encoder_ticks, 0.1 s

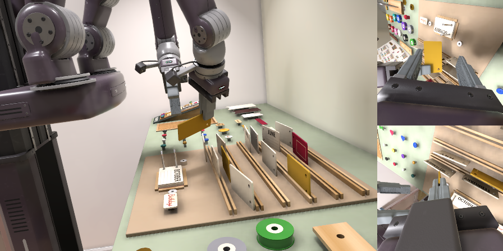R joints 6 9 52 96 49 41 -76, 365 -111 143, -5 50 -87, 44 -77 -47, 2. L joints -17 22 27 129 104 45 -88, 289 -41 169, -2 -71 -71, 2 70 -71, 70. Torso joints 748. Base. Camera 275 -832 292, 5 97 -23, 99 -9 -12
2115,2152,2644,3138,2603,2511,1188,2,1854,2295,2359,3521,3233,2558,1043,70,748,0,0,2048

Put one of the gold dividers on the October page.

2142,2143,2667,3156,2670,2533,1190,0,1853,2296,2359,3520,3234,2558,1043,70,748,0,0,2048
